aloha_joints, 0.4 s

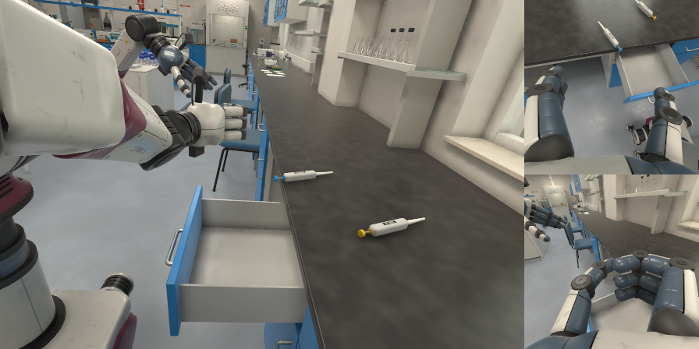R joints 130 28 61 129 -28 33 42, 513 120 1096, 40 91 -7, 92 -40 3, 0, tips 0 0 145, 23 11 108, 0 11 108, -23 11 108. L joints 152 116 87 139 99 83 -78, 414 414 1093, 72 -22 -65, -29 -96 1, 126, tips 0 76 145, 23 -74 147, 0 -74 147, -23 -102 130. Torso joints 141. Camera 541 -482 1257, 9 89 -44, 99 -6 9
[2.653, 2.018, 1.514, 2.426, 1.736, 1.448, -1.367, 1.00, 0.000, 0.076, 0.145, 0.023, -0.074, 0.147, 0.000, -0.074, 0.147, -0.023, -0.102, 0.130, 2.274, 0.496, 1.067, 2.248, -0.481, 0.580, 0.738, 0.00, 0.000, 0.000, 0.145, 0.023, 0.011, 0.108, 0.000, 0.011, 0.108, -0.023, 0.011, 0.108, 0.141]

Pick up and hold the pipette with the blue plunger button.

[2.652, 2.020, 1.510, 2.426, 1.734, 1.445, -1.369, 1.00, 0.000, 0.076, 0.145, 0.023, -0.074, 0.147, 0.000, -0.074, 0.147, -0.023, -0.103, 0.129, 2.065, 0.270, 1.198, 2.184, -0.099, 1.014, 0.211, 0.00, 0.000, -0.001, 0.144, 0.023, 0.011, 0.108, 0.000, 0.011, 0.108, -0.023, 0.011, 0.108, 0.142]
